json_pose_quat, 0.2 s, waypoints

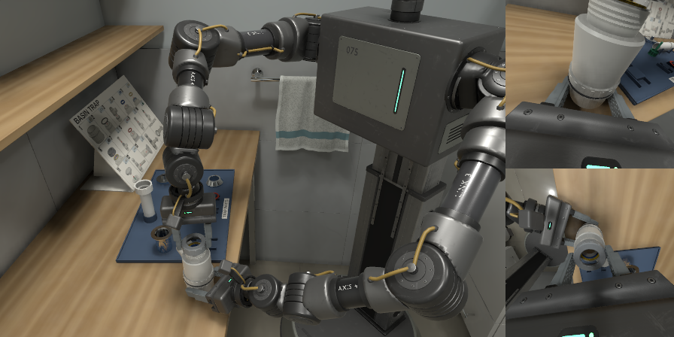R 584 -68 148, 0 0 -100, 87 -50 0, 55. L 581 -65 18, 36 -86 -35, -92 -39 0, 65. Base. Camera 815 502 729, -48 -69 -54, -81 58 -2
{"right": {"position": [0.584, -0.068, 0.148], "rotation": [0.001, 0.866, 0.500, -0.002], "gripper": 0.055}, "left": {"position": [0.581, -0.065, 0.018], "rotation": [0.315, 0.687, -0.453, 0.473], "gripper": 0.065}, "base": [0.000, 0.000, 0.000]}

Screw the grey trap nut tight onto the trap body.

{"right": {"position": [0.584, -0.068, 0.140], "rotation": [0.000, 0.866, 0.499, 0.000], "gripper": 0.045}, "left": {"position": [0.580, -0.064, 0.018], "rotation": [0.315, 0.687, -0.453, 0.472], "gripper": 0.055}}
